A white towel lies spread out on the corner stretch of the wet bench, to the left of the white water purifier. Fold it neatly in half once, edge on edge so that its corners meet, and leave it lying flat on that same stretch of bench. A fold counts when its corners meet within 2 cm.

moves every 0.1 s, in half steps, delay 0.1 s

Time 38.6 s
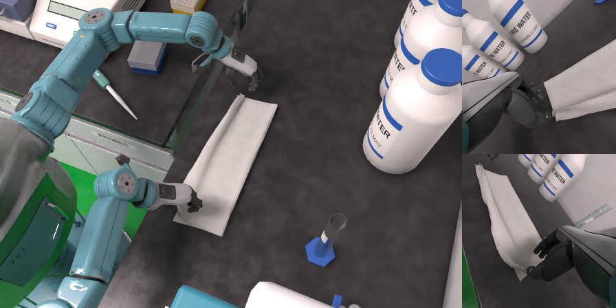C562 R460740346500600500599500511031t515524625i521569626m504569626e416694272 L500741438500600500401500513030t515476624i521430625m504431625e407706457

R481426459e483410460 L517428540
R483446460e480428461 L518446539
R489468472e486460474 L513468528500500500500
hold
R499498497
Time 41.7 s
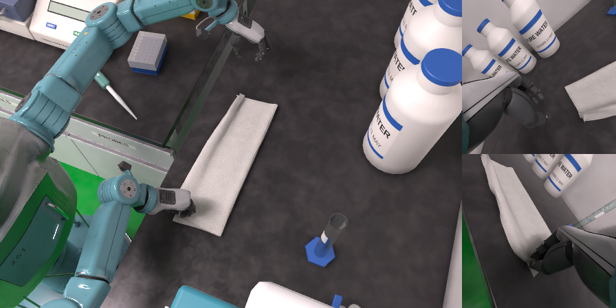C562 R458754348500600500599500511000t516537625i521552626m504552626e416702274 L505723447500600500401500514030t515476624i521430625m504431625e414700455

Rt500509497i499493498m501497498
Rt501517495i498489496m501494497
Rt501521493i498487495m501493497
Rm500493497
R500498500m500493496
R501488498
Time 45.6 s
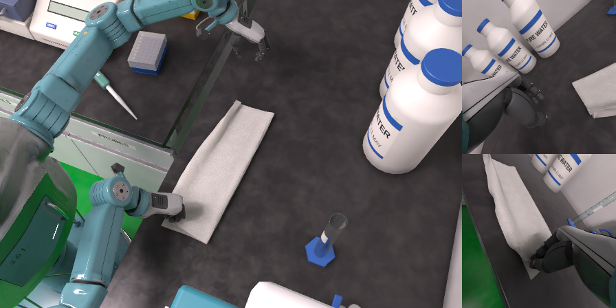C562 R452753345495600499599505510000t515538625i520550625m504547625e416701270 L505723447500600500401500514030t515476624i521430625m504431625e414700455

hold
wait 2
Rt502516494i500490496m501498499
Rt501503498i501505501m500509501
Rt500489499i500519502m500522502
Rt500484499i500518500m500525502
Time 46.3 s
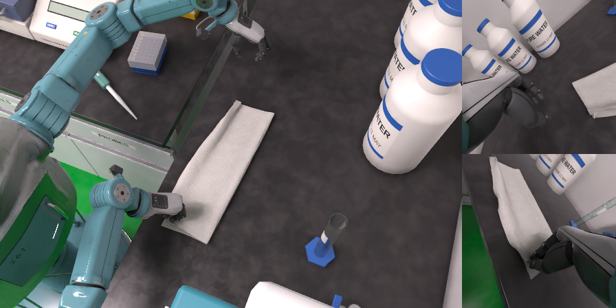C562 R452753345495600499599505513000t515537625i522551626m504552625e416701270 L505723447500600500401500514030t515476624i521430625m504431625e414700455

Rt500484500i499519499m500516500
Rt500491500i500510498
Rt500497500
Ri500501500
hold
hold
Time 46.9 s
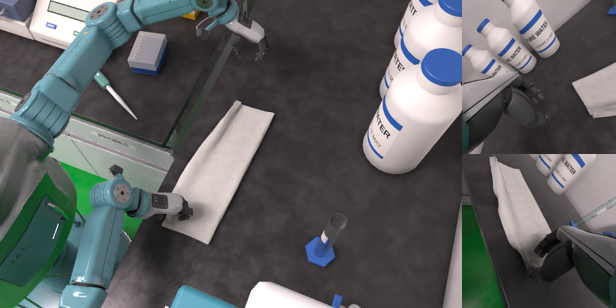C562 R452753345495600499599505513036t515521624i521572625m504572626e416701270 L505723447500600500401500514030t515476624i521430625m504431625e414700455

R500490500
R500474500
R498456495
R494438487
R491430478
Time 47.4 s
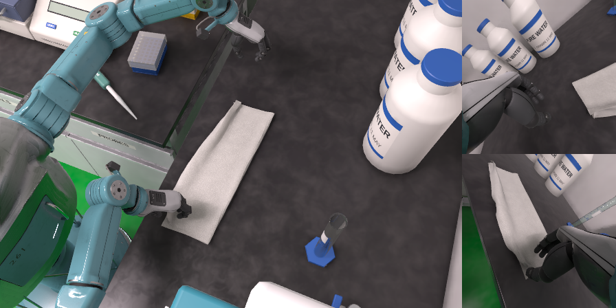C562 R452746344495600499599505512036t515521624i521572626m504572626e416698269 L505723447500600500401500514030t515476624i521430625m504431625e414700455

R487432467e494438466
R484444462e489428460
R484458462e487442461
R489476472
R494490487
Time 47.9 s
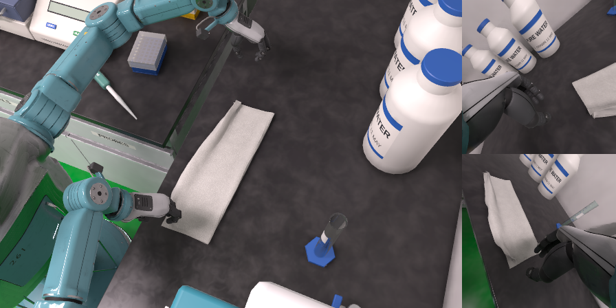C562 R448731336495600500599505513036t515521624i521572626m504572626e414683261 L505723447500600500401500514030t515476624i521430625m504431625e414700455

hold
hold
hold
Re497486501
Re492462499
Re488448504
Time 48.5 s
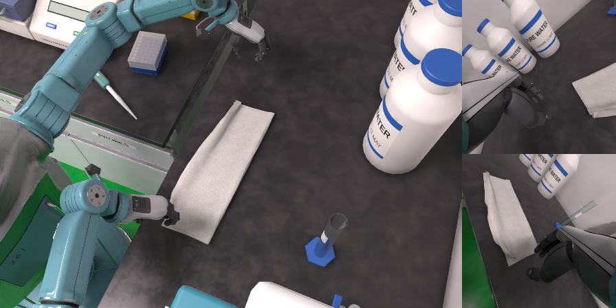C562 R448731335495600499599505513036t515521624i521572626m504572626e413681259 L505723447500600500401500514030t515476624i521430625m504431625e414700455

Re485446505
Re485448512
hold
hold
hold
